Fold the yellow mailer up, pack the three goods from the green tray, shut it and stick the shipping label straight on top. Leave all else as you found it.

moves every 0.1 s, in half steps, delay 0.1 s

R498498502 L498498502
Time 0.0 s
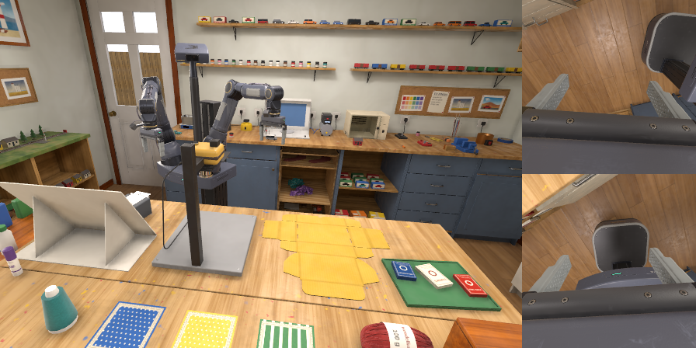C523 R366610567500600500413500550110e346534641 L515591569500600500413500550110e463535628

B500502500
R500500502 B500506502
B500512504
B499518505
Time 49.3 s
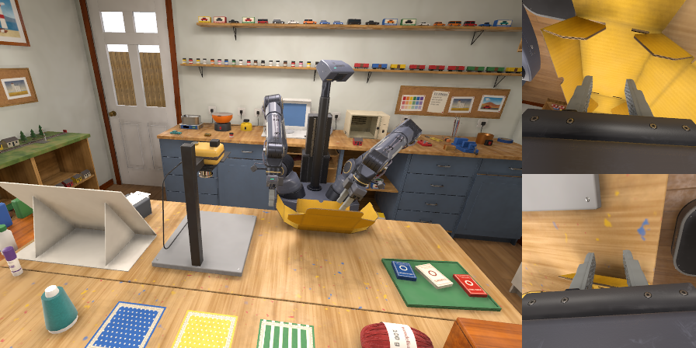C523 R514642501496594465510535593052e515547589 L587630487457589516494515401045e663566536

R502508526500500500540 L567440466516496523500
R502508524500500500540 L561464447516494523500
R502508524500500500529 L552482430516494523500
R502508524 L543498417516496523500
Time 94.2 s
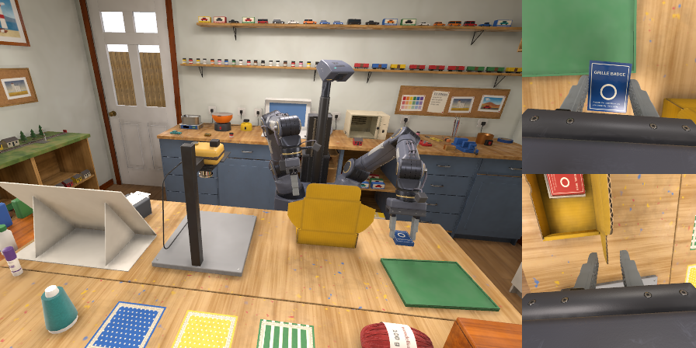C523 R532605456516596478490480403030e514561546 L623632439496595468401500515055e657568529

L489490601500496500500
L472492598
L452494590502496500500
L439498581502496500500
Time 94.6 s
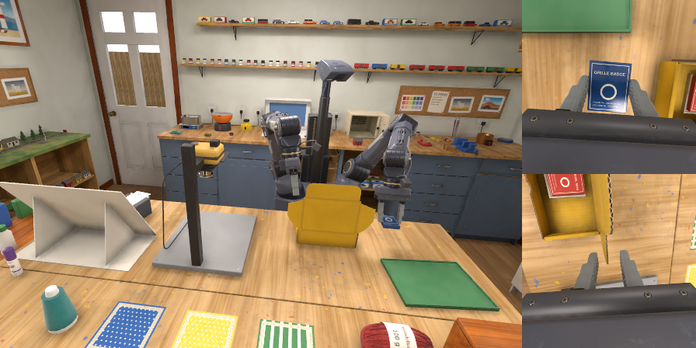C523 R532605456516596478490480403030e514561546 L617631459496595468401500512055e658559544

L421500558
L407500532500498500500
L399502512e460512454
L396502501
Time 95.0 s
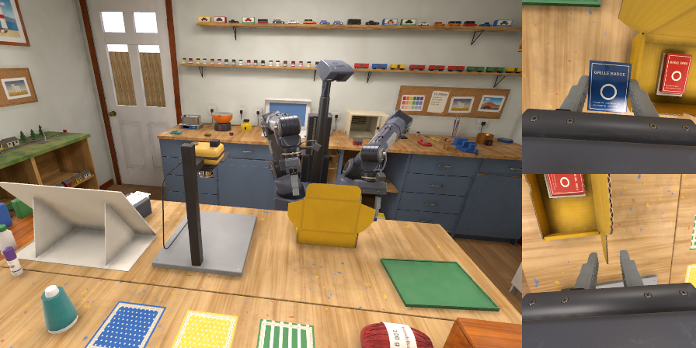C523 R532605456515596478490479403030e514561546 L599631467497595468401501510055e652558542

L398504497
L398504497500500500500
L400508500
L407512502
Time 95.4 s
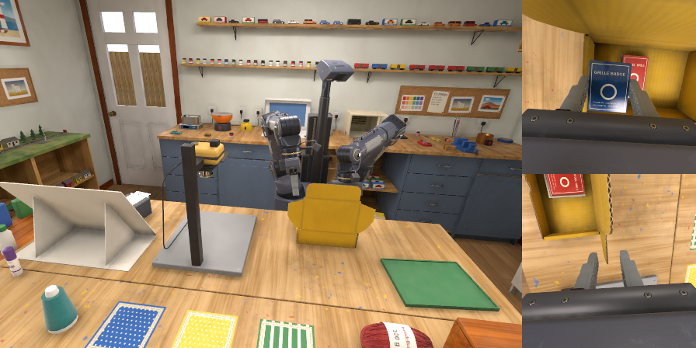C523 R532605456515596478490479403030e514561546 L576633467498595469400501510055e639562532

L442508501
hold
hold
hold
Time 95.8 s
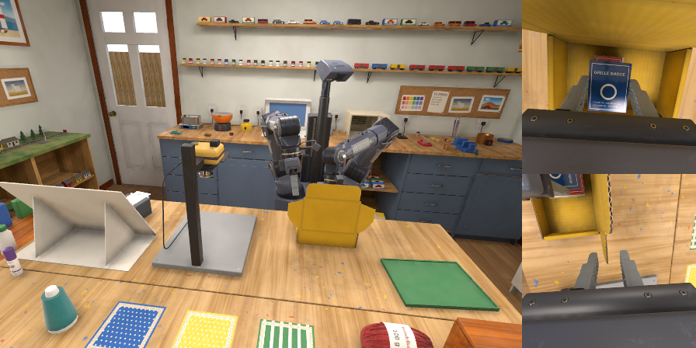C523 R532605456516596478490479403030e514561546 L569634467497595469400501510055e633563529

L500518502
L500538502
L502548502
L502546502e501514484
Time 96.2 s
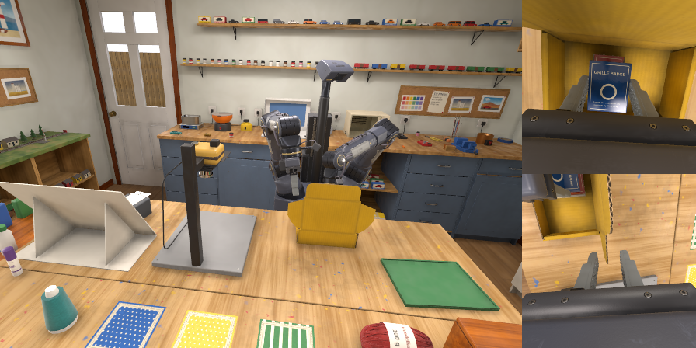C523 R532605456516596478490479403030e514561546 L569641467497595469401501510055e633565528

L502540502
L502532502500500500513
L500516502
hold
